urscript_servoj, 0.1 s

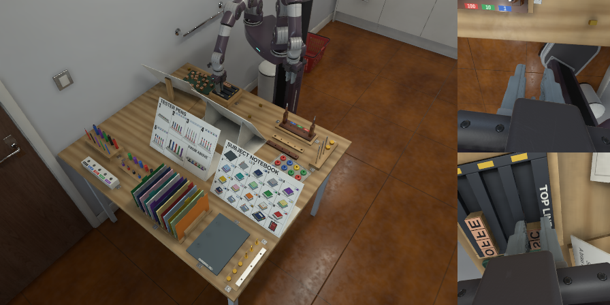R joints -39 54 21 65 0 38 -78, 446 126 87, 2 1 -100, 89 46 2, 19. L joints 72 -1 17 130 -1 34 -50, 138 431 269, -1 0 -100, 35 -94 -1, 23. Torso joints 794. Base. Camera 1013 1646 1420, -24 -59 -77, -91 41 -3
servoj([-0.6824, 0.9484, 0.3630, 1.1365, 0.0020, 0.6691, -1.3659]) # right
rq_move(203) # right
servoj([1.2507, -0.0223, 0.3002, 2.2743, -0.0217, 0.5897, -0.8797]) # left
rq_move(192) # left
set_torso([0.794])
set_base([0.000, 0.000, 0.0000])

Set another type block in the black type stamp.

servoj([-0.6687, 0.9716, 0.3497, 1.1135, 0.0180, 0.6999, -1.3919]) # right
rq_move(219) # right
set_base([0.000, 0.000, 0.0001])
